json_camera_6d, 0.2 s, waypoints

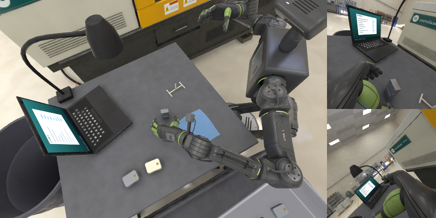R 220 -380 686, -52 82 -25, -85 -51 9, 96, tips 15 -12 123, 21 106 124, 4 106 125, -13 107 122, -28 104 102. L 9 47 696, -3 -42 91, 99 -15 -3, 78, tips 15 0 124, 21 -93 125, 4 -94 125, -13 -93 122, -27 -92 108. Camera 1746, -11 -45 -89
{"right": {"position": [0.220, -0.380, 0.686], "rotation": [0.049, -0.259, -0.965, -0.852, -0.515, 0.095], "gripper": 0.096, "thumb": [0.015, -0.012, 0.123], "index": [0.021, 0.106, 0.124], "middle": [0.004, 0.106, 0.125], "ring": [-0.013, 0.107, 0.122], "little": [-0.028, 0.104, 0.102]}, "left": {"position": [0.009, 0.047, 0.696], "rotation": [-0.153, -0.895, -0.420, 0.988, -0.153, -0.035], "gripper": 0.078, "thumb": [0.015, 0.000, 0.124], "index": [0.021, -0.093, 0.125], "middle": [0.004, -0.094, 0.125], "ring": [-0.013, -0.093, 0.122], "little": [-0.027, -0.092, 0.108]}}

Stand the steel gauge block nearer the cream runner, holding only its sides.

{"right": {"position": [0.219, -0.380, 0.686], "rotation": [0.050, -0.259, -0.964, -0.852, -0.515, 0.095], "gripper": 0.096, "thumb": [0.015, -0.012, 0.123], "index": [0.021, 0.106, 0.124], "middle": [0.004, 0.106, 0.125], "ring": [-0.013, 0.107, 0.122], "little": [-0.028, 0.104, 0.102]}, "left": {"position": [0.010, 0.064, 0.623], "rotation": [-0.156, -0.892, -0.424, 0.987, -0.158, -0.031], "gripper": 0.078, "thumb": [0.015, 0.000, 0.124], "index": [0.021, -0.093, 0.125], "middle": [0.004, -0.093, 0.125], "ring": [-0.013, -0.094, 0.122], "little": [-0.028, -0.094, 0.107]}}
